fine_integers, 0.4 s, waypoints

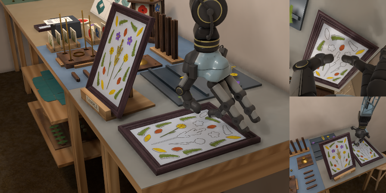R 712 -179 47, -1 0 -100, 50 -86 0, 21, tips 0 -23 158, 30 124 157, 0 21 160, -30 125 157. Camera 252 -1013 560, 30 85 -44, 93 -36 -4
71211,-17856,4714,-30291,-8204,86,2067,0,-2311,15771,3034,12423,15711,0,2086,16007,-3034,12492,15666

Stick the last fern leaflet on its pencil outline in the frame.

72417,-5918,5823,-31995,-4717,-43,2068,0,-2301,15779,3034,12430,15704,0,2107,15979,-3034,12464,15677
